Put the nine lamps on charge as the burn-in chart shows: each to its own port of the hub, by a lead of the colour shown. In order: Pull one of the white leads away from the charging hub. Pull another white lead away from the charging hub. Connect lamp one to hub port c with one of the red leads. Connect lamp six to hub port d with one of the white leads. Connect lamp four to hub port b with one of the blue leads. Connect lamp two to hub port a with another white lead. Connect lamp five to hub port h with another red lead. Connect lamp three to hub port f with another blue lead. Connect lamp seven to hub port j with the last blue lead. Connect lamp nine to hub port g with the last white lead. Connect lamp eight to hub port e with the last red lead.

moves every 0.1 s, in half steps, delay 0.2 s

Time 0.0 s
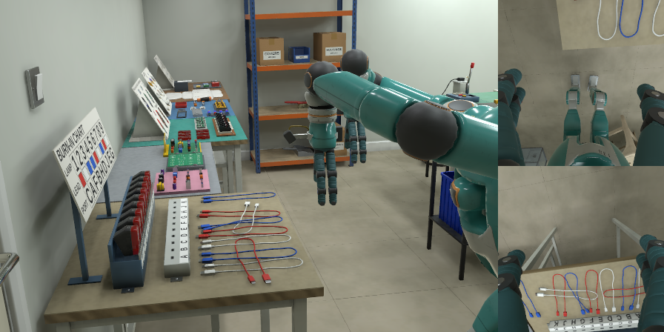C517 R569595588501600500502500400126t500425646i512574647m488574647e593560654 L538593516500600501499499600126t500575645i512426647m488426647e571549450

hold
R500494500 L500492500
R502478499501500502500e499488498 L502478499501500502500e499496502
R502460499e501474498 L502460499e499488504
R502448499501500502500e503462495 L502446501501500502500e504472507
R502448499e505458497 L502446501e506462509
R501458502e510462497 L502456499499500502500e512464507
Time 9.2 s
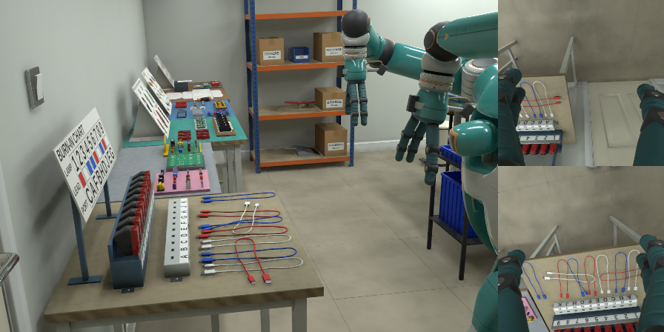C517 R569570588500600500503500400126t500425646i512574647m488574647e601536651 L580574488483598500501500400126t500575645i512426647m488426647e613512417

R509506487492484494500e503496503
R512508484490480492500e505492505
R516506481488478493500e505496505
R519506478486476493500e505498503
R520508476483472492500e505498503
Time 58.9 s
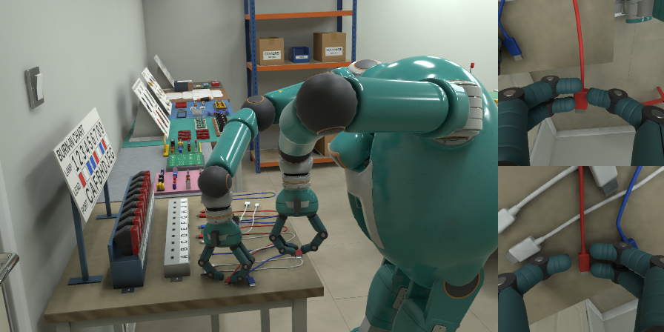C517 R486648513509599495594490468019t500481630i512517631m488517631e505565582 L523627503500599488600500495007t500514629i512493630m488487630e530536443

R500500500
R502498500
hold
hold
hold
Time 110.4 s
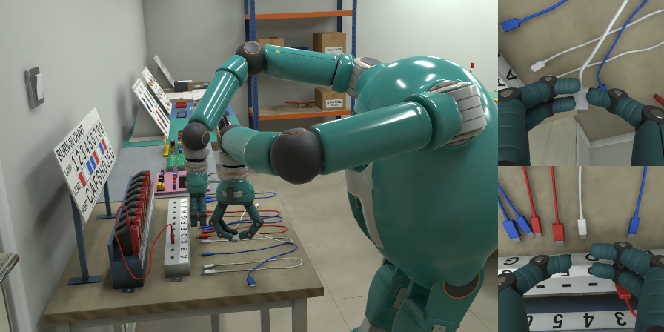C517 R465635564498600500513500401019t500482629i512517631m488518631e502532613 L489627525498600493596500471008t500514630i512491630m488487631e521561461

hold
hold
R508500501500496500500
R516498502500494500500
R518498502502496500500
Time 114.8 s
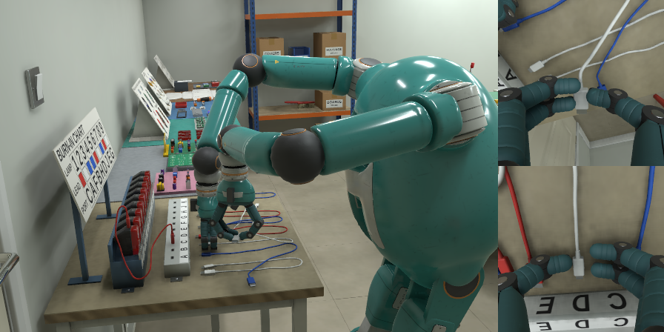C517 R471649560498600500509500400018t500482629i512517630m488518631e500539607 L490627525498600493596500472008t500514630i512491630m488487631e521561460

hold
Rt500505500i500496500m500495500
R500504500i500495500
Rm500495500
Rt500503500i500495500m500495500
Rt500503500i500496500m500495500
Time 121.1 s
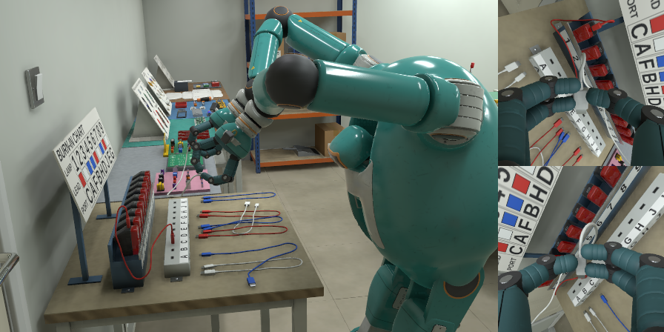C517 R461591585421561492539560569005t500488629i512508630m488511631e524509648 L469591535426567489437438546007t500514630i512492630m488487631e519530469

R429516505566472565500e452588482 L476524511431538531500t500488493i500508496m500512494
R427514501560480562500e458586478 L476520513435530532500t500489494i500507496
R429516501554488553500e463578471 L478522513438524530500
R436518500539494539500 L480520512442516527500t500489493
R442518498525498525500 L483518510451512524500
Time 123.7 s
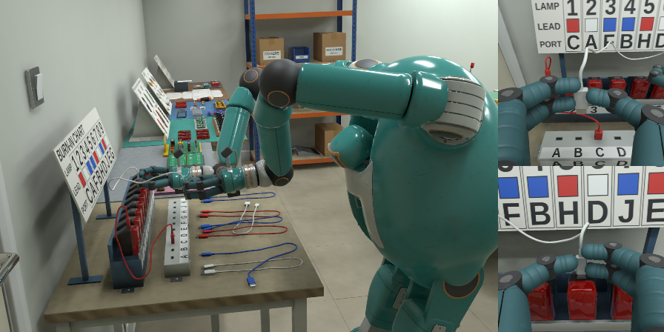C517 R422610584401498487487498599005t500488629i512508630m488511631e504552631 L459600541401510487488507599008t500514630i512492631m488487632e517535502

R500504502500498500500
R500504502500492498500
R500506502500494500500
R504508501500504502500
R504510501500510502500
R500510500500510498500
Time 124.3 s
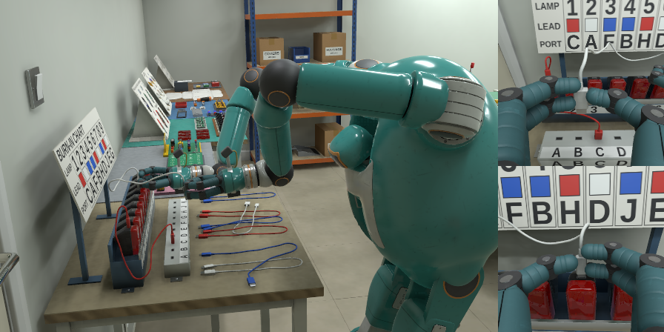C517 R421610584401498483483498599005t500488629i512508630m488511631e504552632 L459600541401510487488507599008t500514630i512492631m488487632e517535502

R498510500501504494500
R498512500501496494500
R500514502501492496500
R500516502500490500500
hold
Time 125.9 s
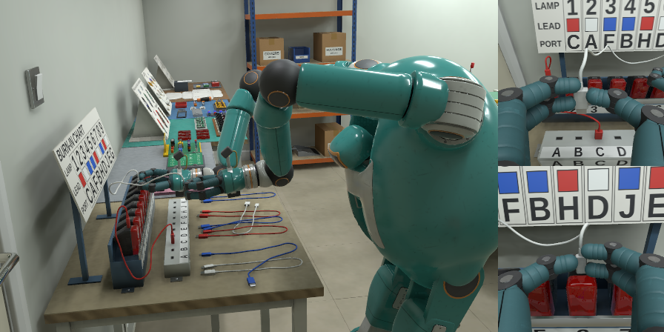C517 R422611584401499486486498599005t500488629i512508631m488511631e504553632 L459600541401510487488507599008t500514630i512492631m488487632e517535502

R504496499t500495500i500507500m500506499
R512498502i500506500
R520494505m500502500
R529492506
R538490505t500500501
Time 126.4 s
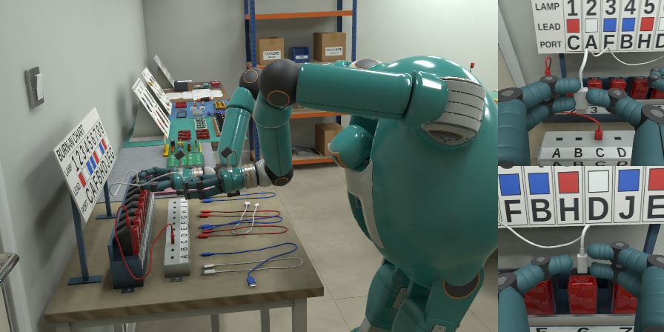C517 R423611584401499486486498599017t500482629i512515630m488517631e504552631 L458600541401510487488507599008t500514630i512492631m488487632e517535502

R541484507498500498500 L500502500
R545480514497500496500 L500504502
R546476520491500491500 L497504506
R547472524488502486500e527470554 L497506508
R549468529484502484500e538472567 L499508510
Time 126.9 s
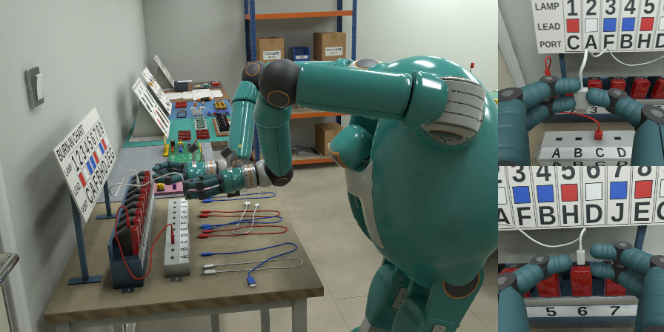C517 R433607586401500486486500599018t500482630i512517630m488517631e506547638 L458600541401510487488507599008t500514630i512492631m488487632e517535503

R548472532482500482500 L498510512
R544472532479502479500 L496510516
R540474531475504477500 L494510515
R534480531465508471500 L494514515
R530482530454512466500 L494516517
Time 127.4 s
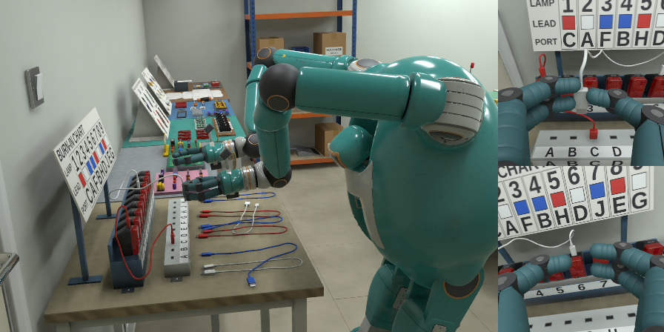C517 R447599594402515487489518598018t500482630i512517630m488517631e516537654 L457602544401510487488507599008t500514630i512492631m488487632e517538505

R528484534441520460500 L493516519
R526482536429530454500 L493514519
R526482536422540449500 L494516517
R524484535420548447500e557466528 L494518517
R522486533422556448500 L494520517
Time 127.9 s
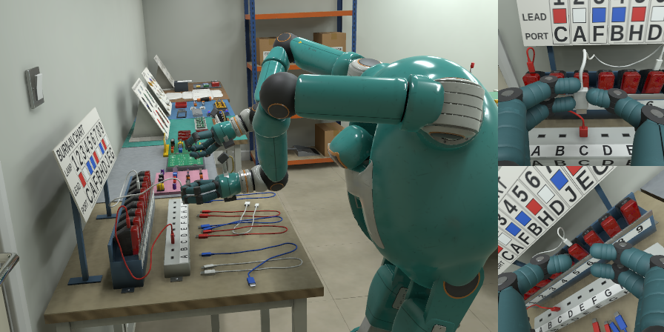C517 R455594602408538488513556582018t500482630i512517630m488517631e532529668 L456605548401510487488507599008t500514630i512492631m488487632e517542509

R522488531428562448500 L494518517
R525492527436564451500 L492518515
R525492523445564455500 L492518513
R527494522453564458500 L492520513
R530496518459566462500 L492520511
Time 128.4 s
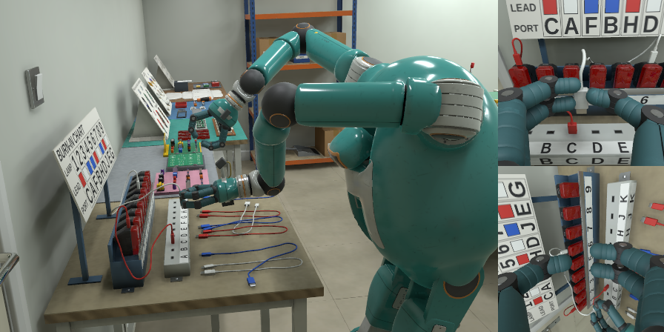C517 R462591612433573491574567499018t500482630i512517630m488517631e545522673 L454611554401510487488507599008t500514630i512492631m488487632e518548513

R532498518462568463500 L493522509
R534496519466570463500 L489522507
R534496517472570466500e501490496 L487528506500500502500
R532498516476570469500e499488494 L485532506
R528498514482564471500 L485532506
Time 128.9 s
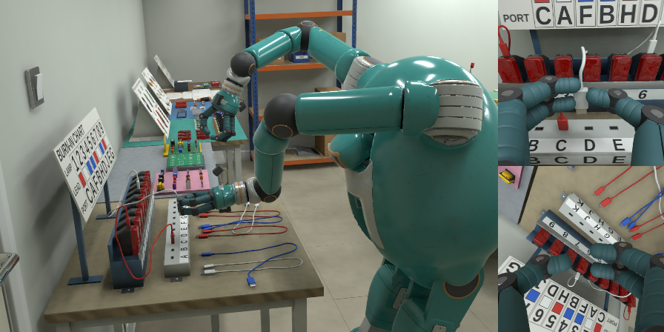C517 R472590618459591494567526431018t500482630i512517630m488517631e547521674 L451616556401510487488507599008t500514630i512492631m488487632e519555516

R527500512487556474500 L485532506502500500500
R521498509490544481500 L485524504
R515500506494532487500 L490520503
R510500503497518494500
L500504500
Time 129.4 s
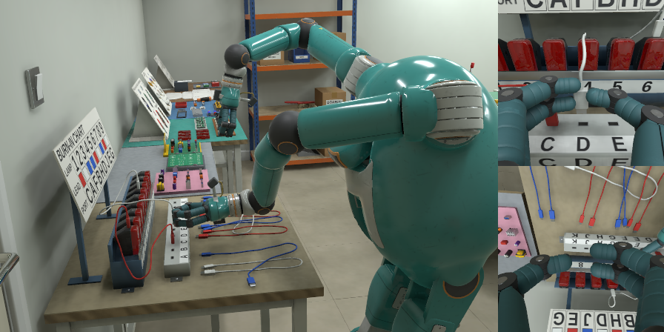C517 R480589621480598497521501402018t500482630i512517630m488517631e546519673 L447625558401509487487506599008t500514630i512492631m488487632e522564518

R500500500
hold
hold
L500506500502500502500e501516492
L500512502e501526490
L502516500e503526494
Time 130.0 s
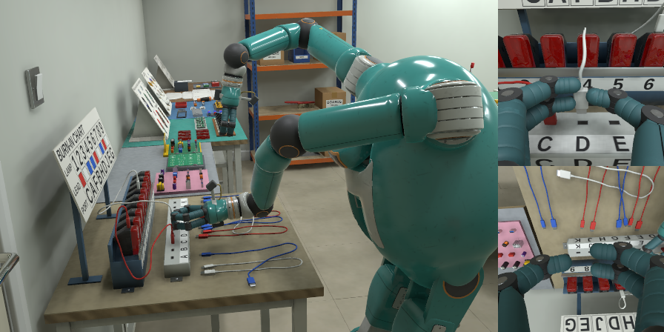C517 R481589622482598497513500401018t500482630i512517630m488517631e546519673 L446626558401509487487506599008t500514630i512492631m488487632e522566519

L502514500e504522497
L500512502e504518499
L500514502502500500500
L500510500
L500504500500500500500
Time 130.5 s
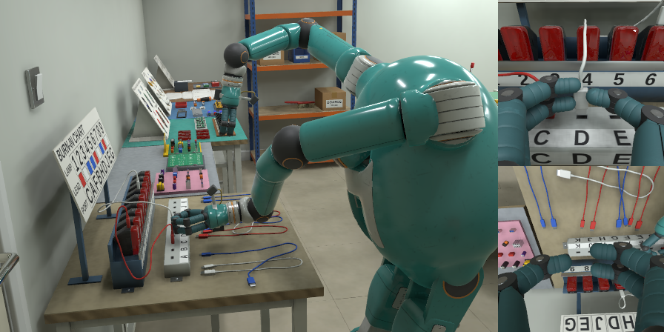C517 R481589622482598497513500401018t500482630i512517630m488517631e546519673 L446629558401508487487505599008t500514630i512492631m488487632e523572517

hold
hold
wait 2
L500502498
L500504500
hold
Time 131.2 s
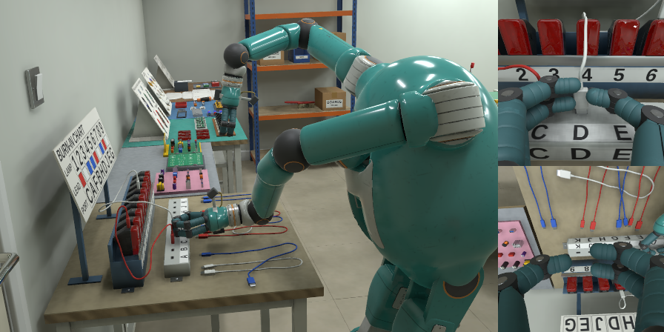C517 R481589622482598497513500401018t500482630i512517630m488517631e546519673 L446631558401508487487504599008t500514630i512492631m488487632e524573517

hold
hold
L500502500
L500504500
Lt500488492i500508495
Lt500486491i500509494m500514493
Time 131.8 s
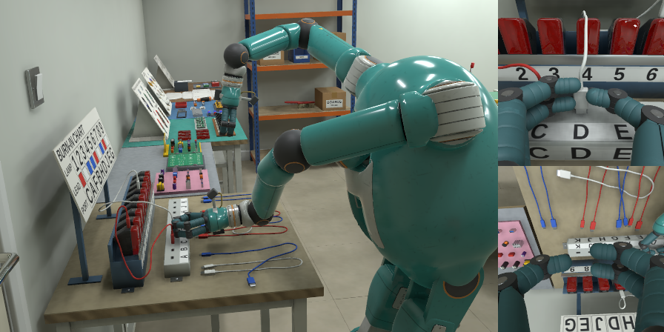C517 R481589622482598497513500401018t500482630i512517630m488517631e546519673 L446631558401508487487504599008t500514630i512492631m488487632e524574517

Lt500485490i500511493m500515492
hold
hold
L498506498500504500500
L496508498500506500500
L498510498500500500500
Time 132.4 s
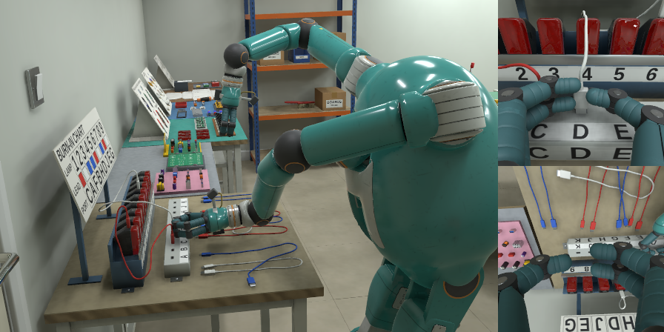C517 R481589622482598497513500401018t500482630i512517630m488517631e546519673 L446631558401508487487504599007t500514630i512492630m488487631e524574517

L500512500500494502500e510524503
L500514500500492500500e512530504
L498516500501492496500e510524503
L498518498501498494500
L500522498501506494500
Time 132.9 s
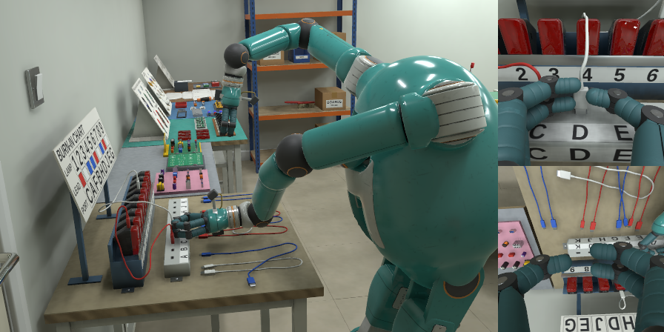C517 R481589622482598497513500401018t500482630i512517630m488517631e546519673 L446632558401506485485504599007t500514630i512492631m488487631e525577517

L500524498501510496500
L502526498500510498500
R496502499 L496502499500498500500
L496502499500494498500
hold
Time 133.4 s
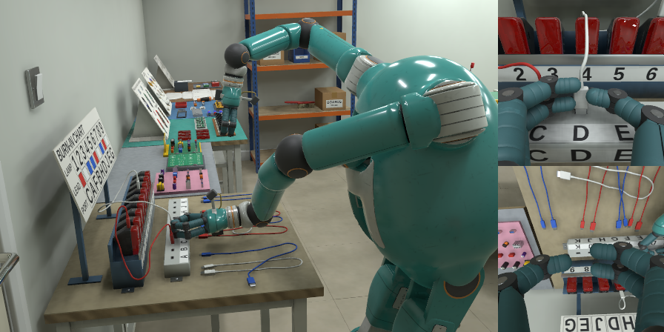C517 R481589622482598497513500401018t500482630i512517630m488517631e546519673 L446632558401507489489504599007t500514630i512492631m488487631e524576515

hold
R500498500 L498502500
hold
hold
L498500500
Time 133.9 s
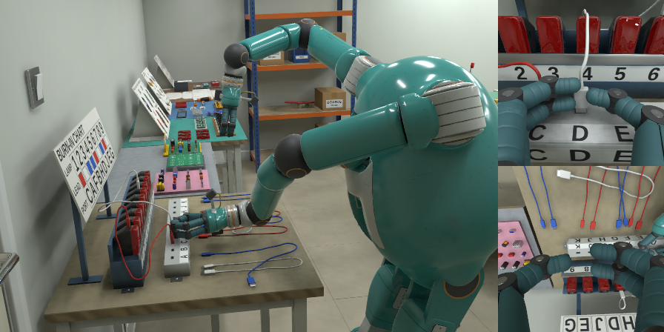C517 R481589622482598497513500401018t500482630i512517630m488517631e546519673 L446632558401508486486504599007t500514630i512492631m488487631e524576516

L498498500
L498494500
L498492500
L500490500
L502486498
L502486498
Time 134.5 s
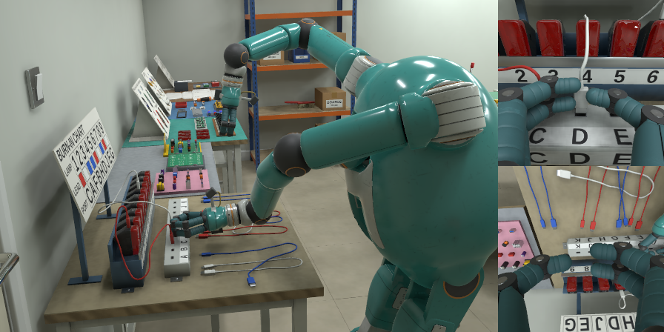C517 R481589622482598497513500401018t500482630i512517630m488517631e546519673 L445631558401508486486504599007t500514630i512492631m488487632e524575516

L502488500
L502494500
hold
hold
hold
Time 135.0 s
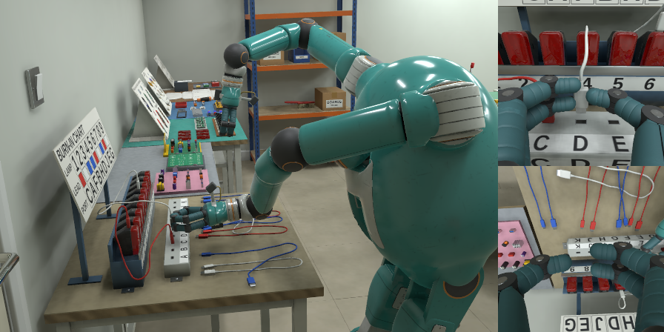C517 R481589622482598497513500401018t500482630i512517630m488517631e546519673 L446627558401508486486504599007t500514630i512492631m488487632e522572514

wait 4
L502508500502500498500
L504512501
L506514503502498500500
L504514503502498500500
L502512500
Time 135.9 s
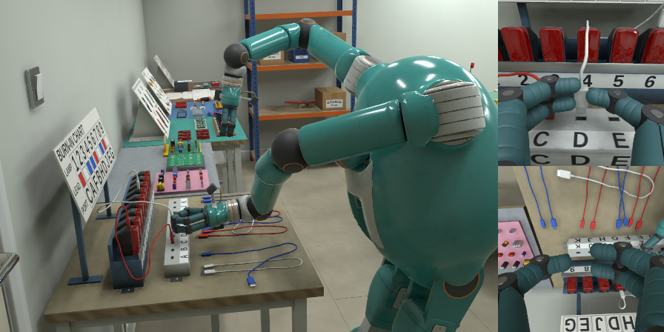C517 R481589622482598497513500401018t500482630i512517630m488517631e546519673 L446628558401508486486504599007t500514630i512492631m488487632e522573514

L500508498
L500508500
L500508500
hold
hold
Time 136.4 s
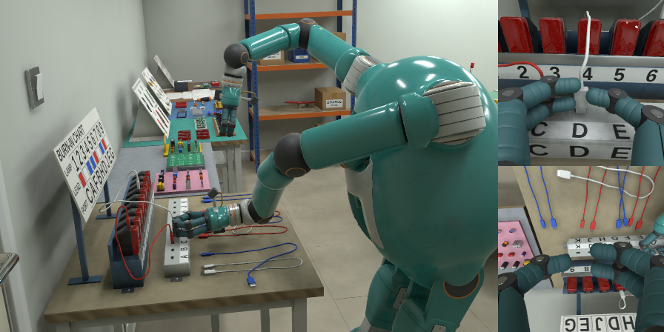C517 R481589622482598497513500401018t500482630i512517630m488517631e546519673 L447631558401508485485503599007t500514630i512492631m488487632e524576516

L500504500500502498500
L498506500500506498500
L498510500500504500500
L502512500500498502500
L502514500500492500500
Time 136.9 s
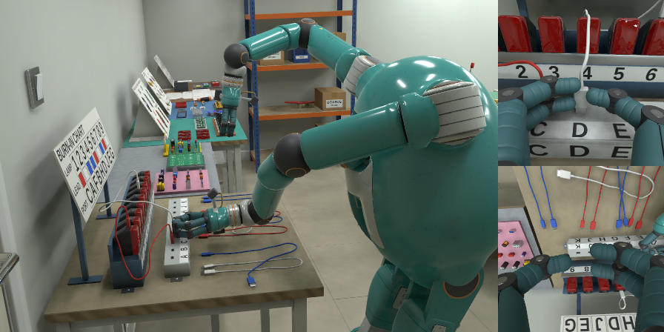C517 R481589622482598497513500401018t500482630i512517630m488517631e546519673 L447631558401508487487503599007t500514630i512492631m488487631e523575515

L500518500501490496500
L500520500503494494500
L500522498503502492500
L500526498501508494500
R496502499 L498502500500498502500
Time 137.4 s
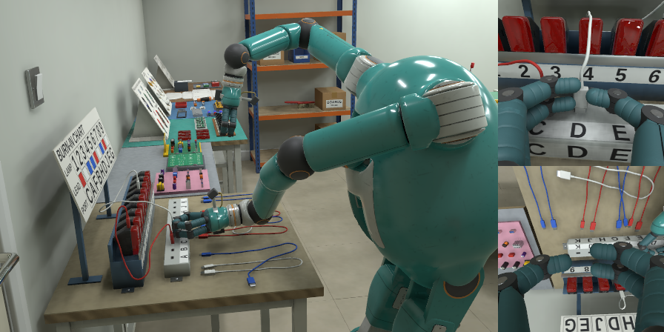C517 R481589622482598497513500401018t500482630i512517630m488517631e546519673 L446632558402508482482502598007t500514630i512492631m488487632e525578517

hold
hold
L498502500
hold
hold
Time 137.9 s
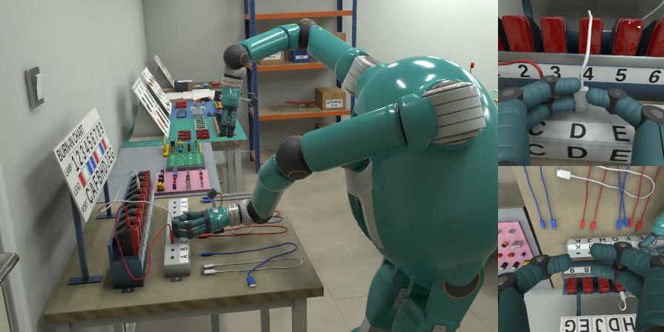C517 R481590622482598497513500401018t500482630i512517630m488517631e546520673 L446632558402508482482502598007t500514630i512492631m488487632e525577517

hold
L498500500500502498500
L500496500
L500494500
L500492500
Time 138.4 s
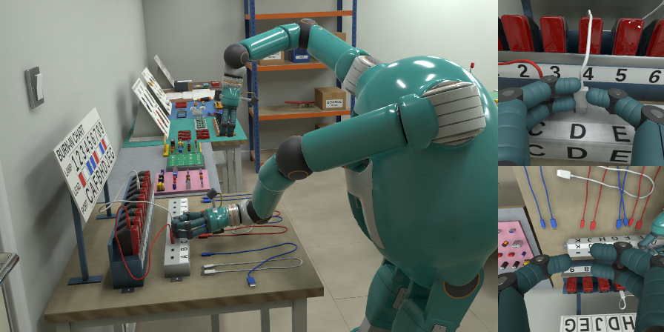C517 R481589622482598497513500401018t500482630i512517630m488517631e546519673 L446632558402508483483502599007t500514630i512492631m488487632e525577517

L500488498500502500500
L500486498
L498488500
L498492500
L500498500
